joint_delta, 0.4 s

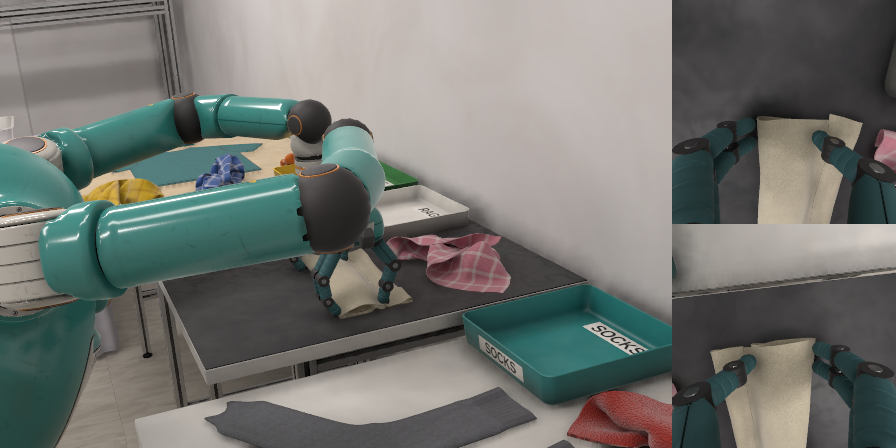R joints 118 56 -75 99 97 -90 -106, 521 -96 18, -1 0 -100, -100 7 1, 61, tips 0 -39 145, 12 39 147, -12 39 147. L joints 117 57 -74 96 96 -92 -118, 537 113 17, -1 0 -100, 100 -7 -1, 61, tips 0 40 145, 12 -39 146, -12 -39 147. Torso joints 331. Base. Camera 114 -1171 498, 32 90 -30, 93 -36 -8

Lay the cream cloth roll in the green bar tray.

R496499499499496503499499t500500500i500500500m500500500 L497498499498497503499499t500500500i500500500m500500500 B500500500
